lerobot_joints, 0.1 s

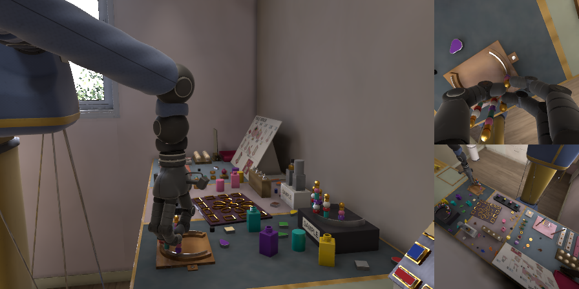R joints 90 90 -116 114 -67 -11 -119, 466 -650 57, 0 -1 -100, -63 -77 0, 0, tips 0 -12 158, 15 14 160, -15 1 155. Torso joints 803. Camera 384 -1392 393, 24 96 -15, 97 -24 -1
{"j1.pos": 90.0, "j2.pos": 89.7, "j3.pos": -115.5, "j4.pos": 113.8, "j5.pos": -66.6, "j6.pos": -10.7, "j7.pos": -118.7, "grip.pos": 0, "thumb_x.pos": 0.0, "thumb_y.pos": -12.3, "thumb_z.pos": 157.9, "index_x.pos": 15.2, "index_y.pos": 13.7, "index_z.pos": 160.1, "middle_x.pos": -15.2, "middle_y.pos": 1.2, "middle_z.pos": 155.2, "t1.pos": 802.7}

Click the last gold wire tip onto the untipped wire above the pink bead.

{"j1.pos": 90.0, "j2.pos": 89.8, "j3.pos": -115.6, "j4.pos": 114.0, "j5.pos": -66.4, "j6.pos": -11.1, "j7.pos": -118.5, "grip.pos": 0, "thumb_x.pos": 0.0, "thumb_y.pos": -13.8, "thumb_z.pos": 157.9, "index_x.pos": 15.2, "index_y.pos": 15.3, "index_z.pos": 160.1, "middle_x.pos": -15.2, "middle_y.pos": 2.7, "middle_z.pos": 155.2, "t1.pos": 802.7}
